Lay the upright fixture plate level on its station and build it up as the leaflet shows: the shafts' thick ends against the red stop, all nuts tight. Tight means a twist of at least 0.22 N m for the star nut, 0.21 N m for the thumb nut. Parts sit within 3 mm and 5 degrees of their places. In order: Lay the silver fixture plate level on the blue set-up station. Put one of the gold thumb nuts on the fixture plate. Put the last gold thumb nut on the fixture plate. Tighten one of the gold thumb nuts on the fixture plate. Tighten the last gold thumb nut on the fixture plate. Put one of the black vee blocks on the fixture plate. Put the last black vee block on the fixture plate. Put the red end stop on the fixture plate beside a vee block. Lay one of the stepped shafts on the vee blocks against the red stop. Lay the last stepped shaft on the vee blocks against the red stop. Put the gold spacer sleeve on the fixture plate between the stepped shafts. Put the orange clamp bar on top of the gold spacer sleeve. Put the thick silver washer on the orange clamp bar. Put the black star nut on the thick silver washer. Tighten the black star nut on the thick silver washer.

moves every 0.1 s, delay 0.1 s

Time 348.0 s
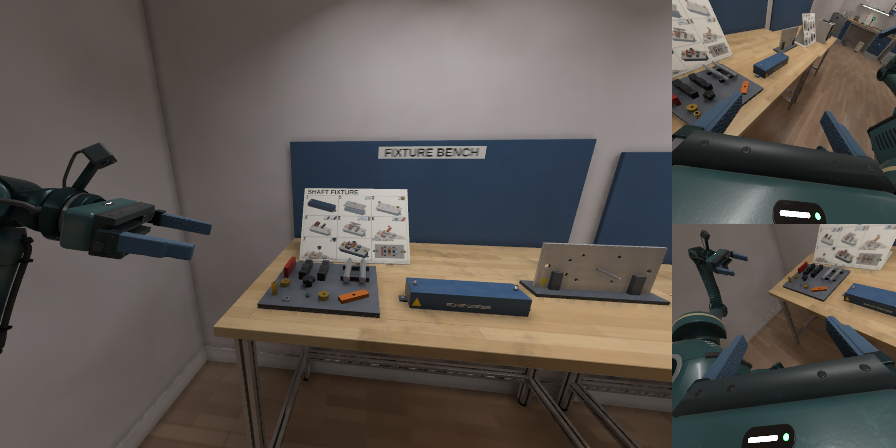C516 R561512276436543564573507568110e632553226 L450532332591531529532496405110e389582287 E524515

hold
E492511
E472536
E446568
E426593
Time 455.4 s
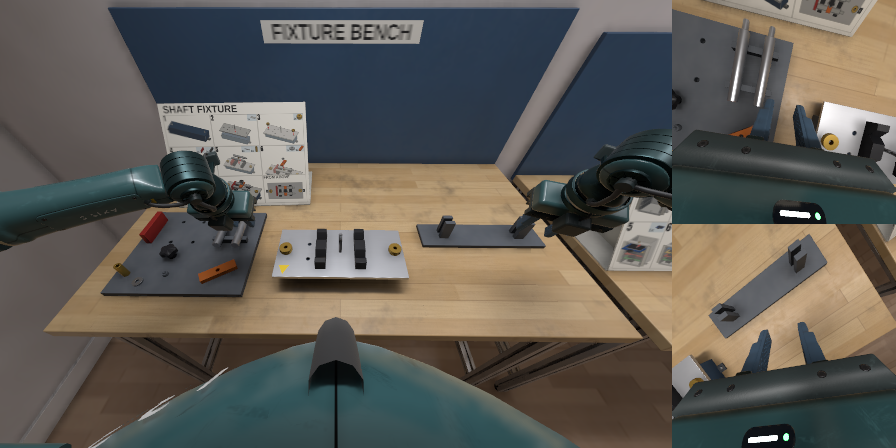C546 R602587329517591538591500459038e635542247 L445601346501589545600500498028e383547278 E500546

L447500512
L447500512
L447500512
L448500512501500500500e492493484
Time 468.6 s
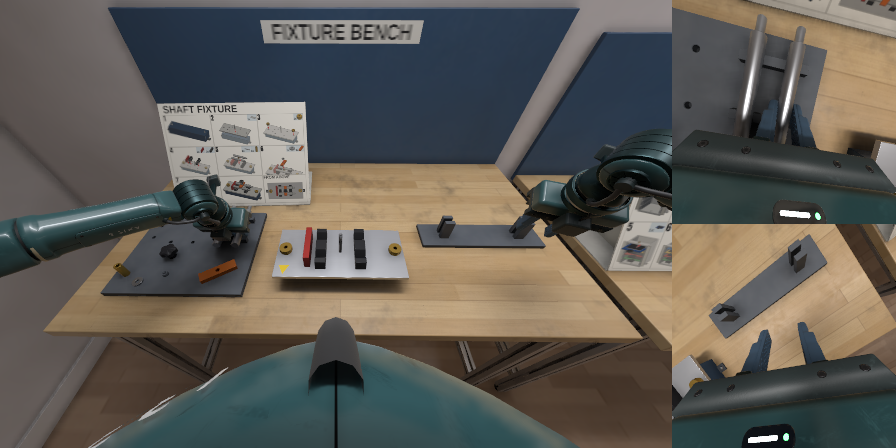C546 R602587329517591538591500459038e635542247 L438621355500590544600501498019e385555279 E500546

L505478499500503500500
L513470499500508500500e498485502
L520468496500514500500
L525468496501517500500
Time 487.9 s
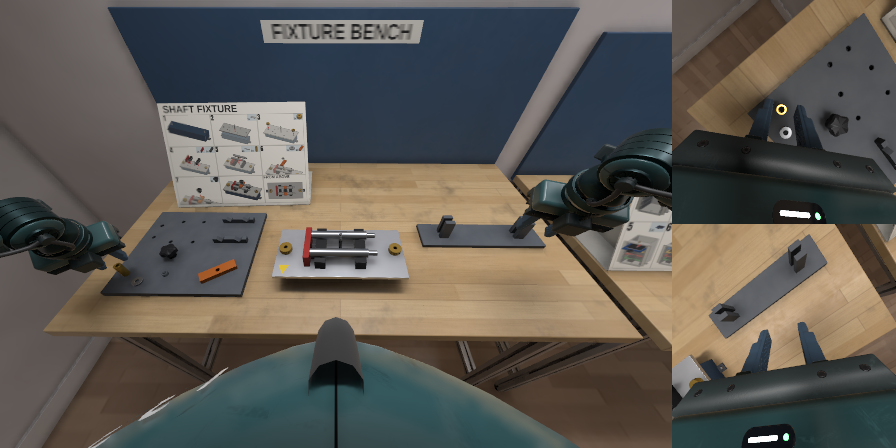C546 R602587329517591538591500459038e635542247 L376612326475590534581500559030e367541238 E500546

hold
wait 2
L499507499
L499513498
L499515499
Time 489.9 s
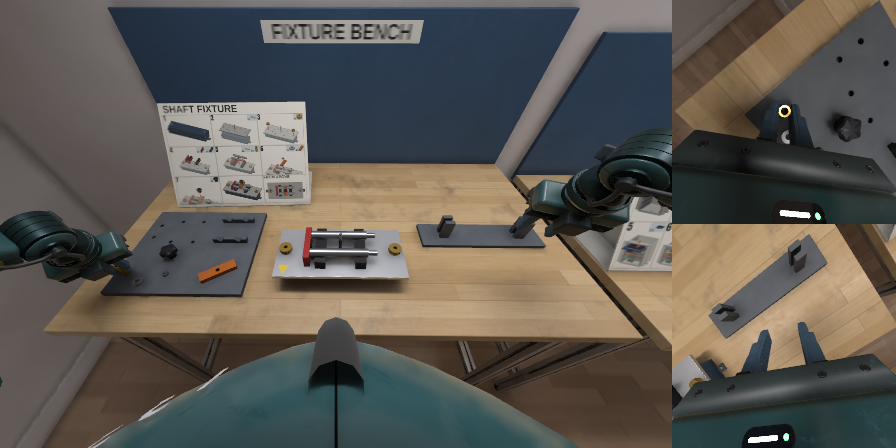C546 R602587329517591538591500459038e635542247 L376618325474591534580500560015e367542239 E500546

L517466501500503500500
L528460501500504500500
L533458501500505500500
L535460501500505500500
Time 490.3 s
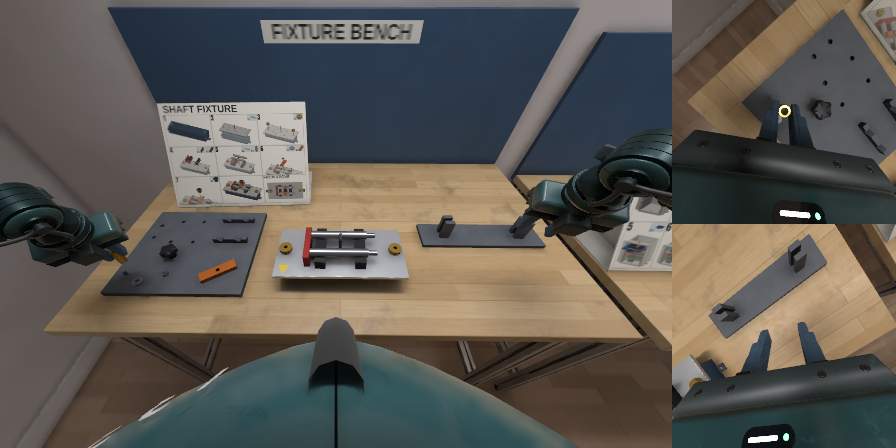C546 R602587329517591538591500459038e635542247 L384603326476590535583500556015e367540238 E500546

L539464502499506500500
L544470502499506500500
L549479502500507500500
L552488502500508500500
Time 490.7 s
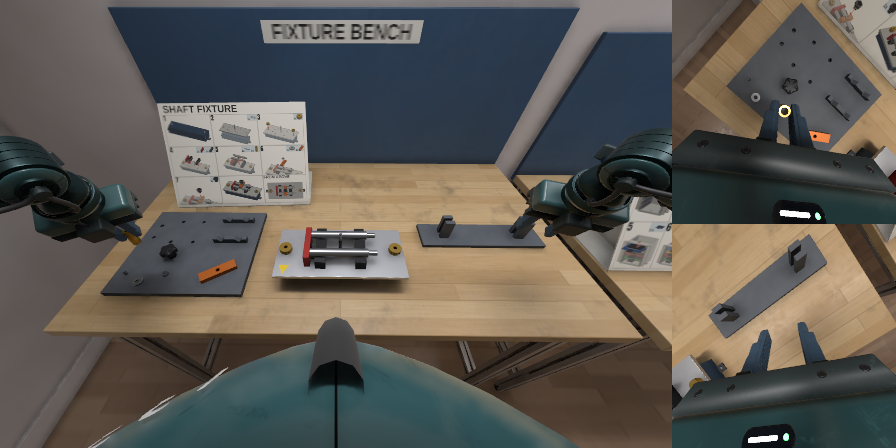C546 R602587329517591538591500459038e635542247 L402588326479591537587501549015e368541244 E500546

L554494502500508499500e511506538
L555498502499508499500e514506541
L555500502500508500500e519507544
L555501502500508500500e523508545
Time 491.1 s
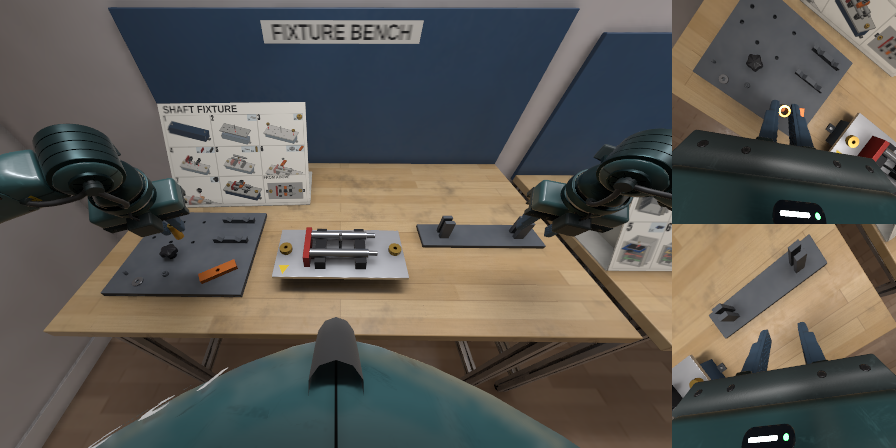C546 R602587329517591538591500459038e635542247 L426586327484591539593500538015e372545260 E500546

L555500502500508500500e525508544
L554500502500508500500e529506543
L554500502500508499500
L555500502500508499500
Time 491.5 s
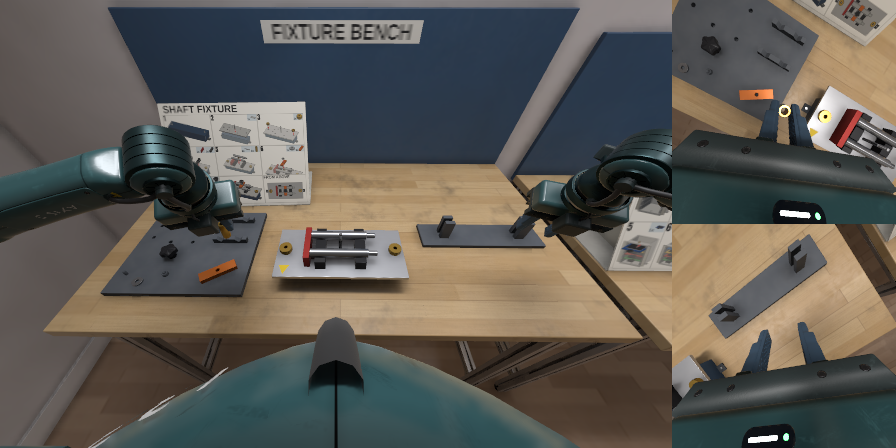C546 R602587329517591538591500459038e635542247 L450586328489591541596500526015e383547279 E500546

L555500502500508500500
L555500501500508500500e543500534
L556499501500508499500e542490530
L555499502500508499500e543489526
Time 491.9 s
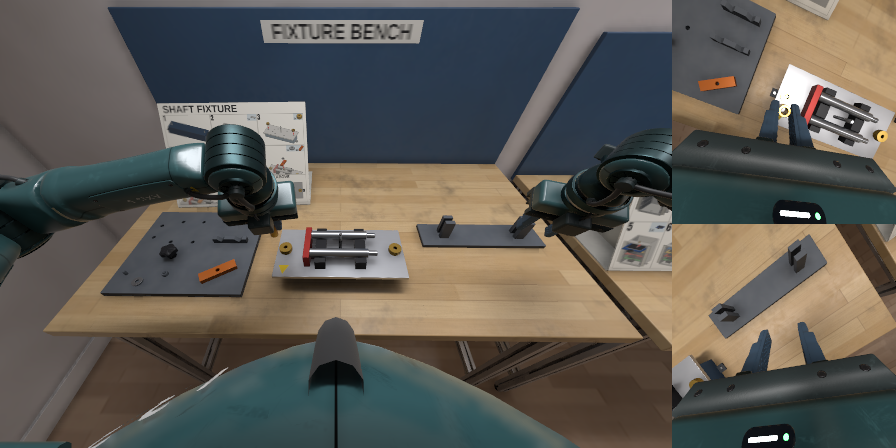C546 R602587329517591538591500459038e635542247 L474586328494591541599500515015e401549296 E500546

L553500502500508500500e543493522
L550501501500508500500
L544500501500506499500
L535500501500505499500
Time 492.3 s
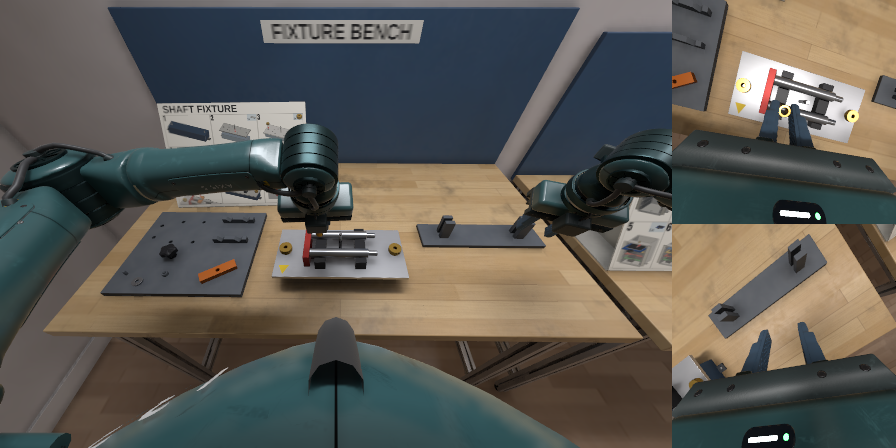C546 R602587329517591538591500459038e635542247 L497586329498591542600500503015e420546306 E500546

L521504500
L510508500500502500500
L503507501
L501504501
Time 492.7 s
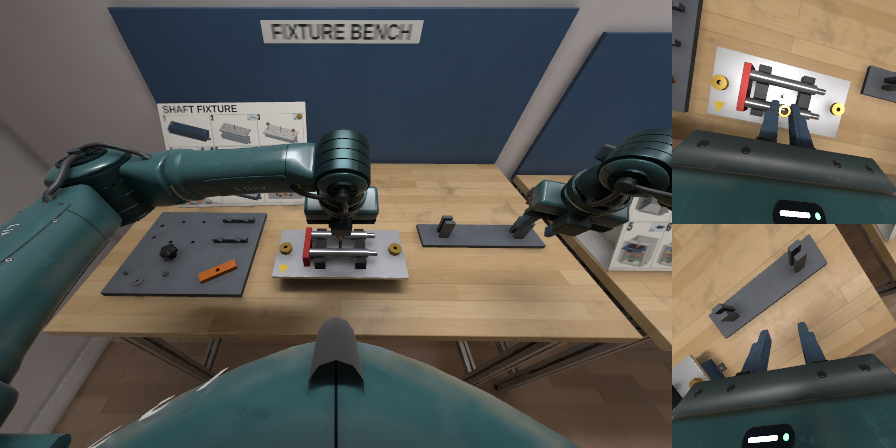C546 R602587329517591538591500459038e635542247 L505587329500591542600500499015e429546308 E500546

hold
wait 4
L500500501
L500501503
L500501505
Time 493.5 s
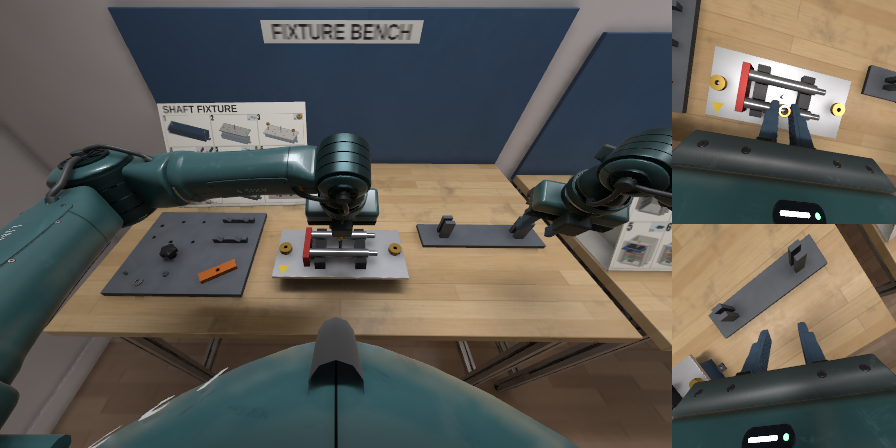C546 R602587329517591538591500459038e635542247 L505589329501591542600500499015e430547308 E500546

L500502505
L500502505
L500501506
L500501506
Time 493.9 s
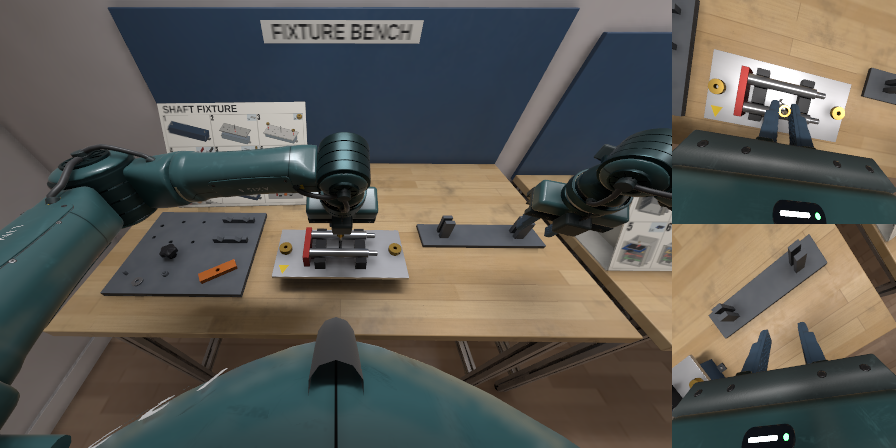C546 R602587329517591538591500459038e635542247 L505589331500591541600500499015e429547308 E500546

L500501505
L500503504
L500504503
L500505501501500499500
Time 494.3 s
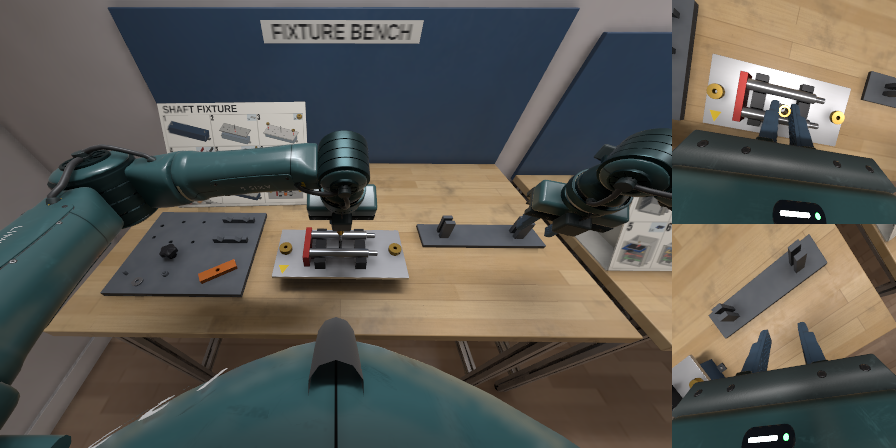C546 R602587329517591538591500459038e635542247 L505590334500591541600500499015e429547308 E500546

L500505500
L500505500
L500505500
L500506500
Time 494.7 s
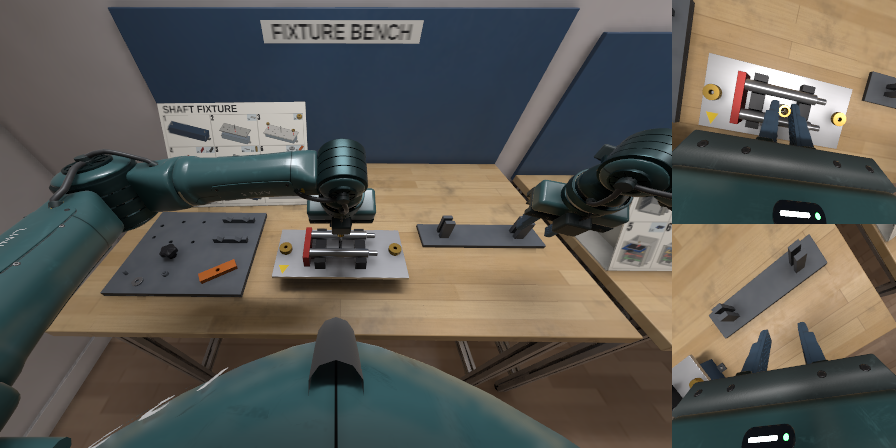C546 R602587329517591538591500459038e635542247 L505592334501591542600499499015e429549308 E500546

L500506500
L500505500
L500505500
L500505500
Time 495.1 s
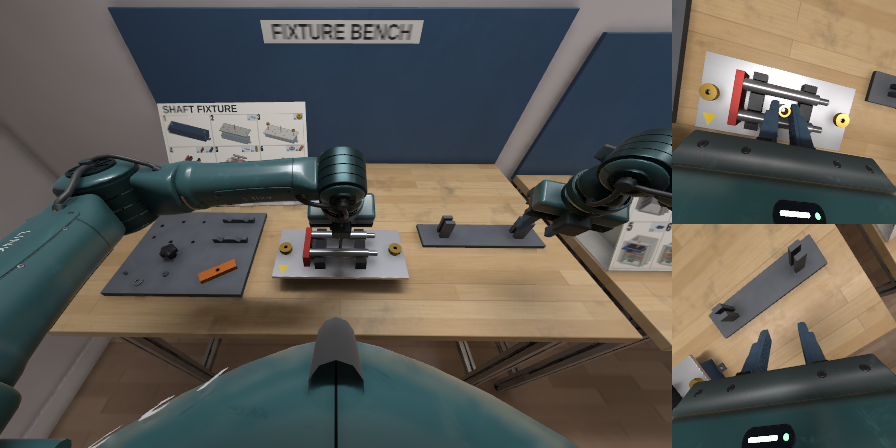C546 R602587329517591538591500459038e635542247 L505595334501591542600499499015e429550308 E500546

L500506500
L500505500
L500505500
L500505500
